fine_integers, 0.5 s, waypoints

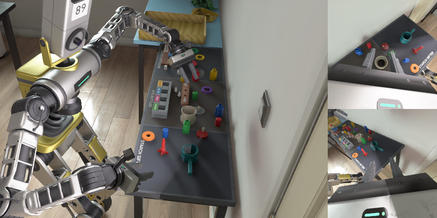R 458 -249 259, 36 78 -51, 91 -42 0, 40. L 443 339 237, 63 -36 -69, -60 -79 -13, 40. Base. Camera 706 -866 1022, -24 75 -62, 94 34 5
45822,-24863,25853,-19735,-12571,-11274,3962,44283,33903,23685,26057,-9561,11669,3986,0,0,0

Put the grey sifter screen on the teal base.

54938,-13825,15184,-17024,-15938,-8973,3962,43831,40267,13181,30242,-1812,8844,3986,-15,2,2
